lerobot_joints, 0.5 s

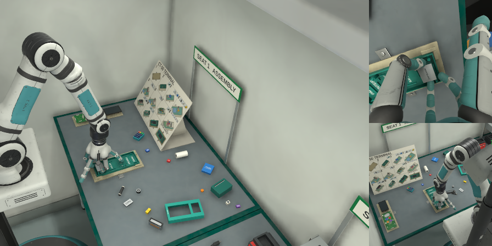R joints -16 28 134 4 25 -96, 381 99 32, -12 0 -99, -31 95 4, 42, tips 0 -30 146, 108 -35 133, 15 21 145, -18 26 147, -106 -34 135. Torso joints 697. Base. Camera 169 -963 1182, 40 66 -64, 88 -47 7
{"j1.pos": -15.7, "j2.pos": 28.1, "j3.pos": 133.7, "j4.pos": 4.3, "j5.pos": 24.8, "j6.pos": -96.4, "grip.pos": 27, "thumb_x.pos": 0.0, "thumb_y.pos": -29.7, "thumb_z.pos": 146.5, "index_x.pos": 108.4, "index_y.pos": -35.4, "index_z.pos": 133.3, "middle_x.pos": 15.5, "middle_y.pos": 20.9, "middle_z.pos": 144.6, "ring_x.pos": -18.2, "ring_y.pos": 25.9, "ring_z.pos": 147.2, "little_x.pos": -106.4, "little_y.pos": -34.5, "little_z.pos": 134.6, "t1.pos": 697.2, "forward.pos": 0.0, "left.pos": 0.0, "turn_left.pos": 0.0}

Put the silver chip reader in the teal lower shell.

{"j1.pos": -15.8, "j2.pos": 28.6, "j3.pos": 133.7, "j4.pos": 3.7, "j5.pos": 24.2, "j6.pos": -95.6, "grip.pos": 28, "thumb_x.pos": 0.0, "thumb_y.pos": -30.7, "thumb_z.pos": 146.5, "index_x.pos": 108.6, "index_y.pos": -35.6, "index_z.pos": 133.1, "middle_x.pos": 16.1, "middle_y.pos": 21.8, "middle_z.pos": 144.7, "ring_x.pos": -18.8, "ring_y.pos": 26.5, "ring_z.pos": 147.3, "little_x.pos": -106.3, "little_y.pos": -34.4, "little_z.pos": 134.7, "t1.pos": 696.8, "forward.pos": 0.1, "left.pos": 0.0, "turn_left.pos": 0.0}
